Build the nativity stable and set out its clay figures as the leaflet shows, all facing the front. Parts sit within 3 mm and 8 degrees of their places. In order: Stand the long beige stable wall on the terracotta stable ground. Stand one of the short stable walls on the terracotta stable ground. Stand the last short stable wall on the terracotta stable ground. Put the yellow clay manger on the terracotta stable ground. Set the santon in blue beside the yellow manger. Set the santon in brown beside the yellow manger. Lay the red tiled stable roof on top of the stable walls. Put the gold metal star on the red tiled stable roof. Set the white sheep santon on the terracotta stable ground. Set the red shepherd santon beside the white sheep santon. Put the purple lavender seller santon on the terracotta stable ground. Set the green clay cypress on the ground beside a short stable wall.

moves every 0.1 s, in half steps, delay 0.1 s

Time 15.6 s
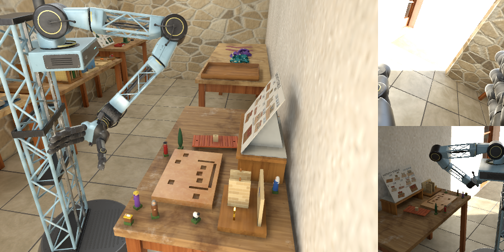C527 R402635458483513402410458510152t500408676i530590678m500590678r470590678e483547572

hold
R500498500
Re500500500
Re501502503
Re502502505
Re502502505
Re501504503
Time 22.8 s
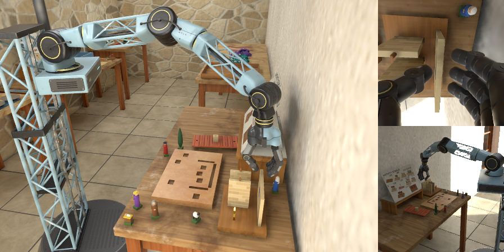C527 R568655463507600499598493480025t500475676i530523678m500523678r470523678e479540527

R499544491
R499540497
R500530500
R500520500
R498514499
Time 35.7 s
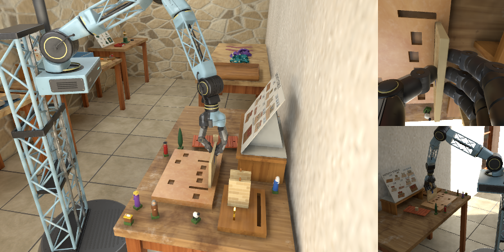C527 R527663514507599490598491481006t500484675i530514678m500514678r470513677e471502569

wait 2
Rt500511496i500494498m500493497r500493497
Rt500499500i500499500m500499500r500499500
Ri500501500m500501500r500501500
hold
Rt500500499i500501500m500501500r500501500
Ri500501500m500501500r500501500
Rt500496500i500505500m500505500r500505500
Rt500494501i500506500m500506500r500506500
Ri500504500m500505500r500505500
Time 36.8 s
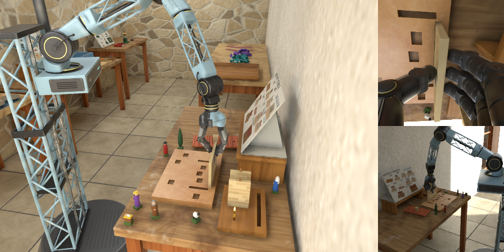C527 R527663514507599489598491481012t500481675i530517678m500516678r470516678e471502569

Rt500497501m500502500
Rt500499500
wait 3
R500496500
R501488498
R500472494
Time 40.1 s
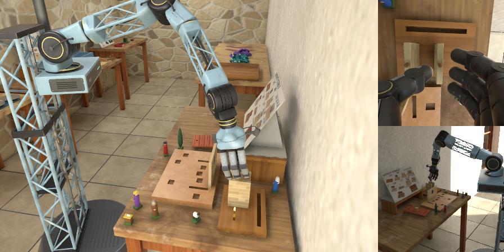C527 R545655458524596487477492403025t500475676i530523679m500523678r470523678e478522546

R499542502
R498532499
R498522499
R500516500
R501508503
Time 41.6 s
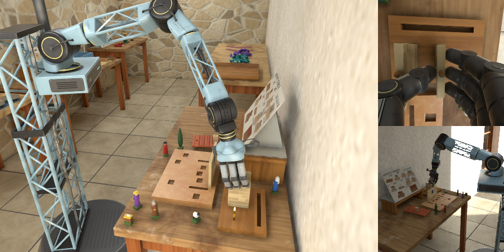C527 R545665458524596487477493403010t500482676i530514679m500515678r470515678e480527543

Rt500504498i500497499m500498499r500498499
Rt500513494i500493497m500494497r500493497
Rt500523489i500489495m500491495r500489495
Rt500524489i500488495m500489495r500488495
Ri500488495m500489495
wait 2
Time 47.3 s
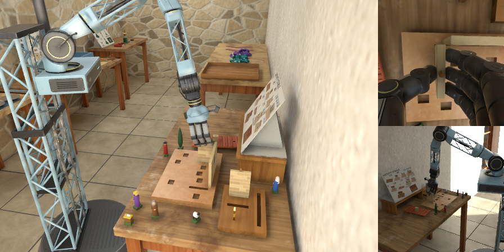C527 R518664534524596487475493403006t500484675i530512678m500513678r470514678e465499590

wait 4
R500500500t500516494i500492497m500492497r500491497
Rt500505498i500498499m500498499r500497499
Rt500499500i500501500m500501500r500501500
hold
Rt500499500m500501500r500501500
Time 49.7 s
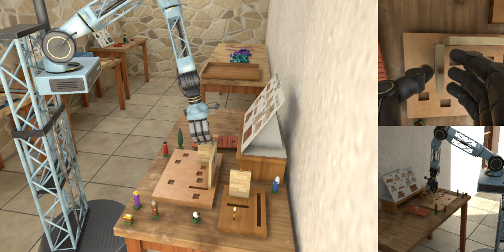C527 R518658534524596487475493403021t500476676i530521678m500521678r470521678e461492590

R511428476t500498500i500502500m500502500r500502500e472468517
R527450446
R543476420
R548494405
R549498403499498502500
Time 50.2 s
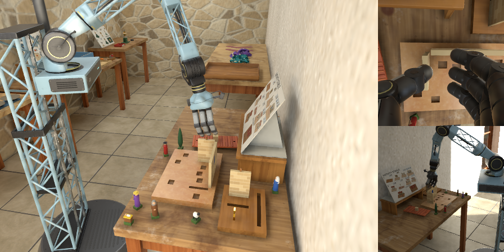C527 R523645523524596487475493403024t500475676i530522678m500522678r470523678e460489589

R547500407e536542454
R547500407e534542453
R547500407e532542448
R548500405
R547500407
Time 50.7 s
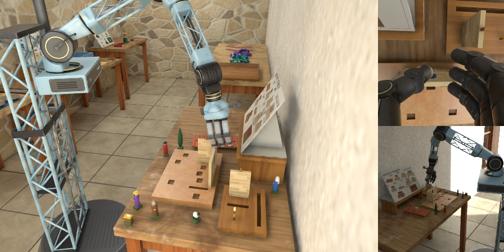C527 R536645497523596487476492403025t500474676i530523678m500523678r470523678e470501576

R547502409
R540510421498498499500
R531520439e520546458
R518528464499500497500e514536473
R508528484
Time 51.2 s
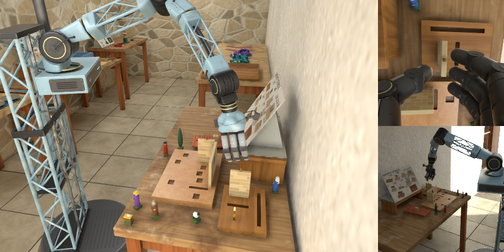C527 R548648474522597487477492403025t500474676i530523678m500523678r470523678e477516559

R501518496
hold
R499500502
hold
R500502500
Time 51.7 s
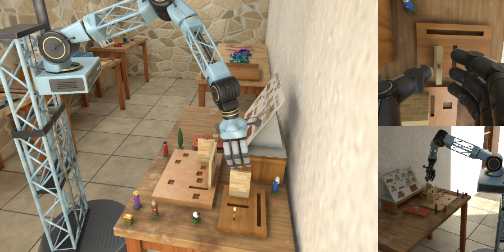C527 R548651473523596486477492403025t500474676i530523678m500523678r470523678e478517558

R502514501
R502530501
R502546501502500501500
R500552500
R501544498501500498500
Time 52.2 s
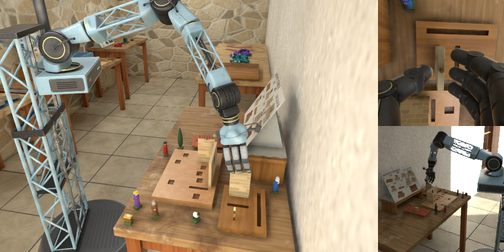C527 R549660473523596487477493403025t500474676i530523678m500523678r470523678e479523556

R500534500
R499522502
R498514499
R498508499e503510503
hold
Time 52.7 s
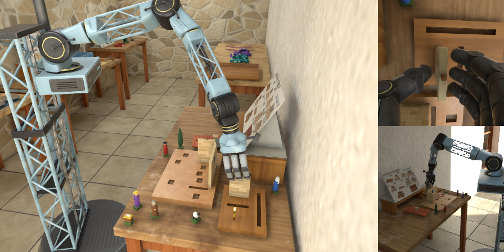C527 R549666473524596487477493403025t500474676i530523678m500523678r470523678e480525554

hold
Rt500502500i500498500m500498500r500498500
Rt500505500i500495500m500495500r500495500
Ri500495500
Rt500505500i500495500m500495500r500495500
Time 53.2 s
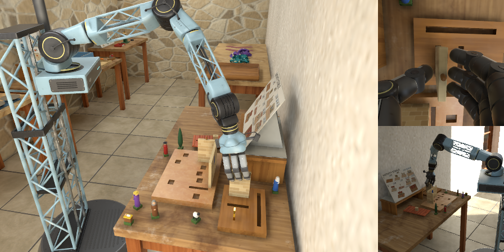C527 R549666473524596487477493403020t500477676i530520678m500520678r470520678e480526554

Rt500505500i500495500m500495500r500495500
Rt500505500i500495500m500495500r500495500
Rt500505500i500495500m500495500r500495500
Rt500499500i500494500m500495500r500495500
Rt500501499i500499499m500499499r500499499
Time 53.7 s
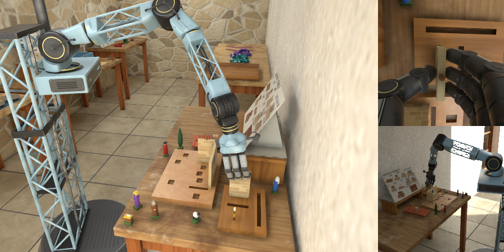C527 R549666473524596487477493403009t500482676i530514679m500514679r470514679e480526554

Rt500511496i500495498m500495498r500495498
Rt500521491i500493496m500492496r500492496
Rt500525488i500489495m500489495r500489495
Rt500523489r500488495
Ri500488495m500488495
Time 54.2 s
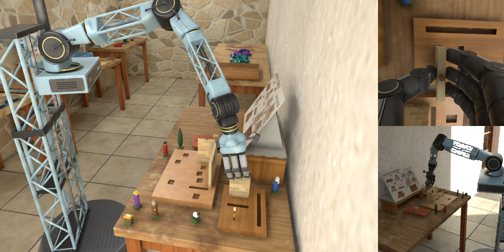C527 R549666473524596487477493403006t500484675i530513678m500513678r470513678e480526554

hold
Rr500488495
hold
R500494500
R498478499
R495456502
R490436505
R485420505
R476410506e478436526
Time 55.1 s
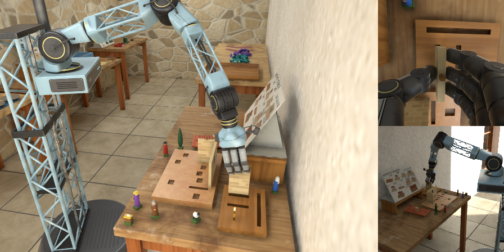C527 R548658473524596487477493403006t500484675i530513678m500513678r470513678e478520556

R470404506
R466402511
R458406510499500502500
R446416514
R429430518e457428531
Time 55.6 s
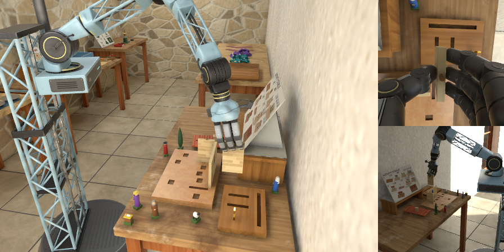C527 R539633476524596487477493403006t500484675i530513678m500513678r470513678e470499563

R415452522
R406472525
R403492526
R403508526499500502500e463454503
R410534524
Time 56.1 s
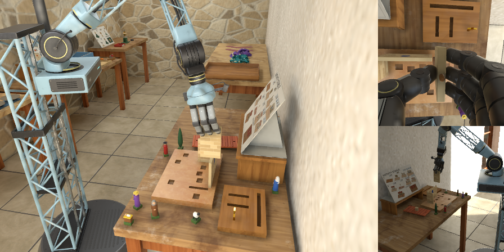C527 R514622482525596486477492403006t500484675i530513678m500513678r470513678e455477567

R424558521
R449580511
R475594505e534542459
R495602502
R509598499
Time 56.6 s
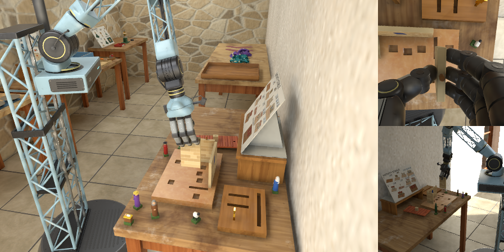C527 R500638486524596486477492403006t500484675i530513678m500513678r470513678e457479559

R521582495
R531564492
R534542495
R529522496
R516508497
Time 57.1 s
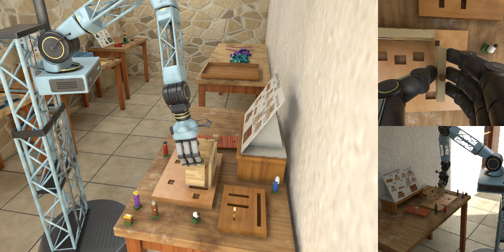C527 R506659485523596486477492403006t500484675i530513678m500513678r470513678e467495552

Re504506508
R500498500
hold
hold
R500502496
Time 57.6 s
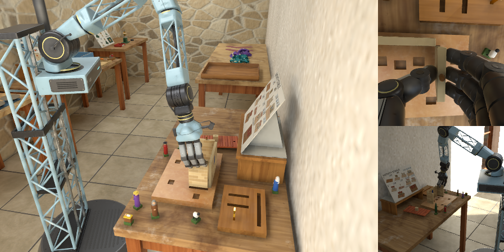C527 R508660484524596486477492403006t500484675i530513678m500513678r470513678e468497553

R501504496
R501504498502500501500
hold
R498506499
R500510500
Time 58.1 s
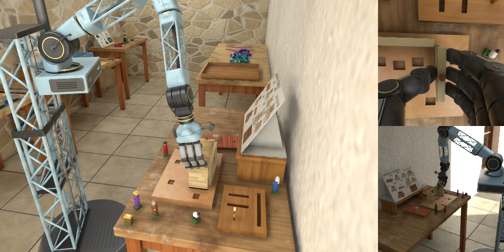C527 R508661484524596487477492403006t500484675i530513678m500513678r470513678e469498552

R500510500
R500508500
R500508500
R500508500
R500510500
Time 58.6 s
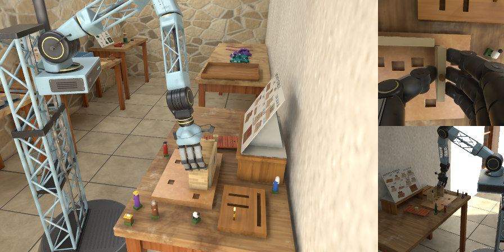C527 R508664484523596487477493403006t500484675i530513678m500513678r470513678e470500551

R500510500
R500510500
R500500500
hold
hold
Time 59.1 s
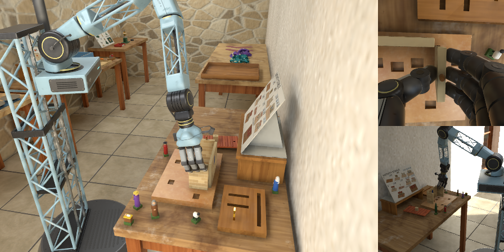C527 R508665484524596487477493403006t500484675i530513678m500513678r470513678e470501551

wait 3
Rt500516494i500491497m500491497r500491497
Rt500505498i500497499m500497499r500497499
Rt500499500i500501500m500501500r500501500
hold
Rt500499500i500501500m500501500r500501500
Ri500501500m500501500r500501500
Rt500497500i500503500m500503500r500503500
Rt500495500i500507500m500506500r500506500
Rt500494500i500506500
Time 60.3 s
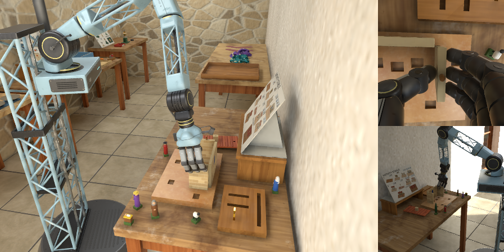C527 R508665484524596487477492403013t500480676i530516678m500516678r470517678e470501551

Rt500497500i500504500
hold
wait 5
R498498499
R500490500
R500480500
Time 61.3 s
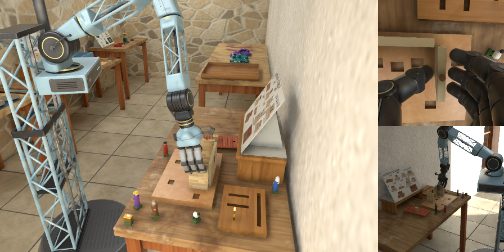C527 R508665484523596487477492403021t500476676i530521678m500521678r470521678e470500551

R500464500
R496448499500498500500
R488436491501486503500
R475438482500472504500t500498500i500502500m500502500r500502500
R447460463502462507500t500495500i500506500m500506500r500506500e474466467
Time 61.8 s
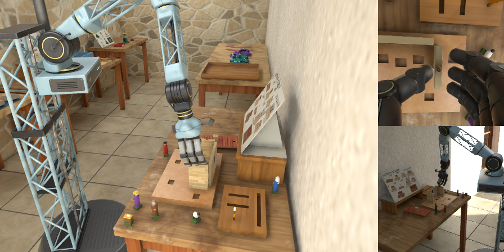C527 R506652483524596489484492402021t500476676i530521678m500521678r470521678e464489551

R424484451501456509500t500491500i500509500m500509500r500509500e480482444
R416496443501452509500t500489500i500511500m500511500r500511500e483490432
R415498443501450509500t500491500i500509500m500509500r500509500e483494432
R414500445500450511500t500494500
R416500445498448510500
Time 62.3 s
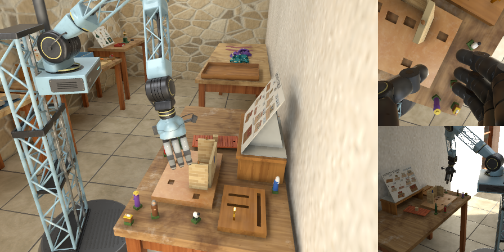C527 R488648471520598497523492403042t500467676i530532678m500532678r470532678e459486538

R418502444497448509500
R416506445497448509500e486504441
R418516446497448509500e488512440
R421528449495448509500e486518435
R426544451493448506500e485526431
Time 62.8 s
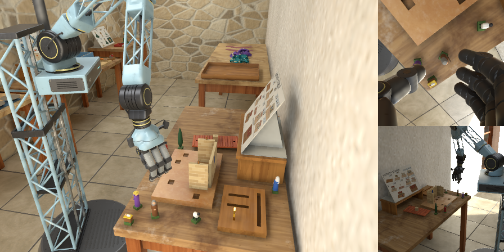C527 R465650456512599502567493426047t500464676i530534678m500534678r470535678e454486520

R432558458493450506500e487534425
R441570463493454506500e486540422
R450574469492458504500e482544421
R460570476493466502500
R471560485496476500500
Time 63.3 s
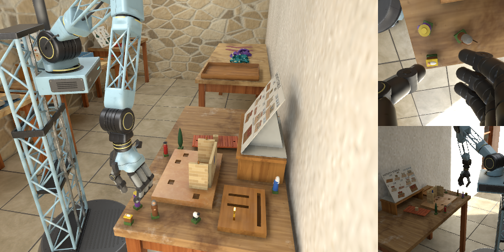C527 R448666445507600500593494464047t500464676i530534678m500534678r470535678e450496500

R484548492497488501500
R491534495
R496518499
hold
hold
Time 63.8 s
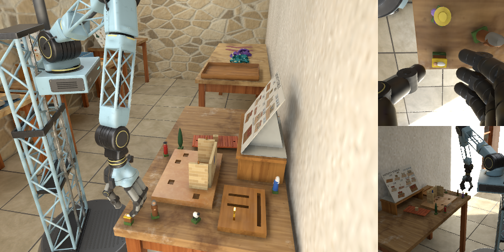C527 R443678442506600499597494475047t500464676i530534678m500534678r470535678e447504489

R501510498501502498500
R499524497
R497536497500502500500
R498542499500502500500e503536480
R500538500e501532481
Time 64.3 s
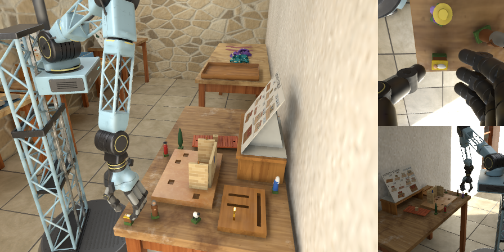C527 R443684442506600499596494473047t500464676i530534678m500534678r470535678e447509485

R500530500
R500520500
R500514500
hold
hold
